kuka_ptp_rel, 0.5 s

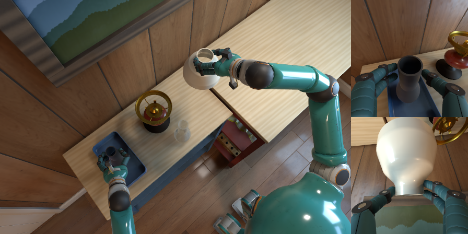R joints 155 55 -77 75 75 -88 -35, 661 -122 450, 81 -6 -59, 8 100 0, 54, tips 0 -36 145, 12 35 146, -12 35 147. L joints 127 94 -99 97 -86 24 -77, 701 327 168, 80 -32 -52, -37 -93 0, 49, tips 0 33 146, 12 -32 147, -12 -32 147. Torso joints 351. Base. Camera 374 279 1147, 26 -24 -93, -67 -74 0

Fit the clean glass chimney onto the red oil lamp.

R: PTP_REL {A1 -0.06, A2 0.00, A3 -0.01, A4 -0.08, A5 0.00, A6 0.07, A7 -0.07}
R: GRIP(39.6)
L: PTP_REL {A1 4.82, A2 7.22, A3 4.78, A4 9.36, A5 -0.90, A6 8.93, A7 3.09}
L: GRIP(70.2)
L: SET_thumb({thumb_x 0.0, thumb_y 6.9, thumb_z 0.0})
L: SET_index({index_x 0.0, index_y -6.9, index_z 0.0})
L: SET_middle({middle_x 0.0, middle_y -7.0, middle_z 0.0})
